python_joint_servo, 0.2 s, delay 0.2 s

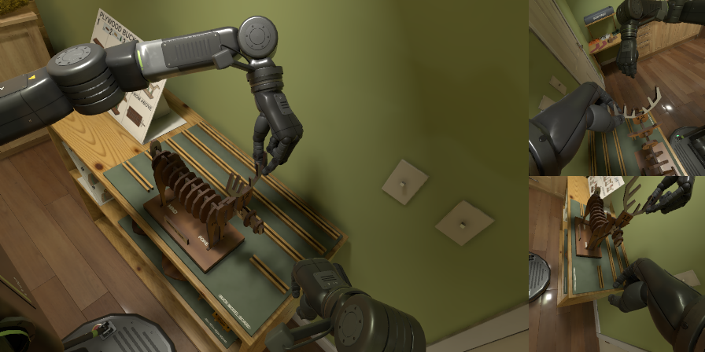R joints 81 85 -63 110 113 -74 -29, 375 -353 1155, 0 0 -100, 58 82 0, 5, tips 15 32 125, 16 61 125, 6 44 74, -10 41 66, -21 39 60. L joints 103 -10 -77 29 129 -89 -36, 479 -150 1249, -34 -7 -94, -3 100 -6, 0, tips 16 -39 124, 16 -56 126, 7 -45 65, -10 -42 57, -22 -41 52. Torso joints 379. Base. Camera 145 -382 1703, 54 36 -76, 68 -72 14
right.servo_j([1.409, 1.490, -1.097, 1.921, 1.975, -1.299, -0.511])
right.gripper.move(0.005)
right.move_thumb(0.015, 0.032, 0.125)
right.move_index(0.016, 0.061, 0.125)
right.move_middle(0.006, 0.044, 0.074)
right.move_ring(-0.010, 0.041, 0.066)
right.move_little(-0.021, 0.039, 0.060)
left.servo_j([1.803, -0.181, -1.346, 0.504, 2.249, -1.545, -0.628])
left.gripper.move(0.000)
left.move_thumb(0.016, -0.039, 0.124)
left.move_index(0.016, -0.056, 0.126)
left.move_middle(0.007, -0.045, 0.065)
left.move_ring(-0.010, -0.042, 0.057)
left.move_little(-0.022, -0.041, 0.052)
torso.move(0.379)
base.move(0.000, 0.000, 0.000)

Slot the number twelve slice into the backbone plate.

right.servo_j([1.409, 1.490, -1.097, 1.921, 1.975, -1.299, -0.512])
right.gripper.move(0.006)
right.move_middle(0.007, 0.044, 0.073)
left.servo_j([1.770, -0.156, -1.348, 0.565, 2.231, -1.511, -0.618])
left.move_thumb(0.017, -0.047, 0.122)
left.move_index(0.017, -0.049, 0.123)
left.move_middle(0.007, -0.045, 0.064)
left.move_little(-0.021, -0.040, 0.052)
